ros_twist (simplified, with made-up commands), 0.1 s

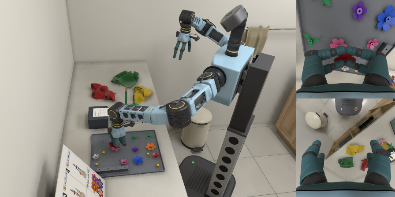R 345 -51 1189, 0 0 -100, 0 100 0, 112, tips 19 -66 131, 19 66 131, -19 66 131, -19 -66 131. L 382 546 895, 0 1 -100, -84 54 0, 0, tips 19 6 108, 19 -5 107, -19 -10 108, -19 8 108. Base. Camera -180 1256 1855, 40 -70 -59, -85 -53 6

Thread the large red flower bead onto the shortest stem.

right_twist: {linear: {x: 0.000, y: 0.000, z: 0.000}, angular: {x: 0.00, y: 0.00, z: 0.00}}
right_gripper: {position: 0.112}
right_thumb: {thumb_x: 0.000, thumb_y: 0.000, thumb_z: 0.000}
right_index: {index_x: 0.000, index_y: 0.000, index_z: 0.000}
right_middle: {middle_x: 0.000, middle_y: 0.000, middle_z: 0.000}
right_ring: {ring_x: 0.000, ring_y: 0.000, ring_z: 0.000}
left_twist: {linear: {x: 0.033, y: -0.159, z: 0.081}, angular: {x: 0.00, y: -0.01, z: -0.75}}
left_gripper: {position: 0.000}
left_thumb: {thumb_x: 0.000, thumb_y: -0.011, thumb_z: -0.007}
left_index: {index_x: 0.000, index_y: 0.000, index_z: 0.000}
left_middle: {middle_x: 0.000, middle_y: 0.000, middle_z: 0.000}
left_ring: {ring_x: 0.000, ring_y: 0.000, ring_z: 0.000}
cmd_vel: {linear: {x: 0.000, y: 0.000}, angular: {z: 0.00}}
